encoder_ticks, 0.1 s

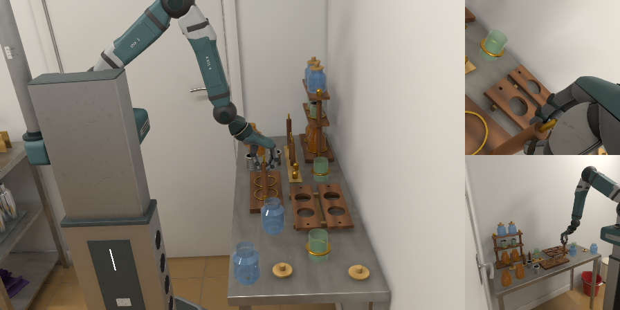R joints 87 44 126 -27 0, 104 -475 175, 0 0 -100, 6 -100 0, 13, tips 15 31 124, 24 61 125, 7 57 125. Torso joints 781. Base. Camera -1188 -505 847, 90 9 -43, 6 -99 -9
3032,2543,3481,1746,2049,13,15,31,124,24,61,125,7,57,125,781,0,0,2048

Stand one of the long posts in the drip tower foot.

3033,2551,3480,1734,2061,0,16,45,120,22,52,123,6,51,122,781,0,0,2048
